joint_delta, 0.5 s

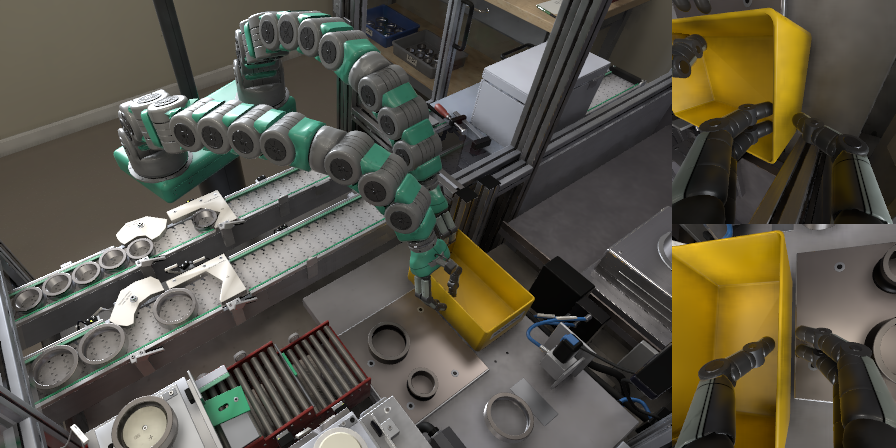R joints 14 24 -14 4 1 20 121, 955 -127 63, 52 0 -85, -23 -96 -14, 22, tips 0 -19 144, 12 20 146, -12 20 146. L joints -34 19 14 11 -16 17 -2, 862 -4 67, 44 -10 -89, -85 27 -45, 19, tips 0 18 144, 12 -18 146, -12 -18 146. Camera 1103 -694 929, -41 51 -76, 78 62 0

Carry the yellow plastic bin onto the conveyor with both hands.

R500500500500500500500490t500505501i500493501m500493501 L500500500500500500500487t500495501i500508501m500508501
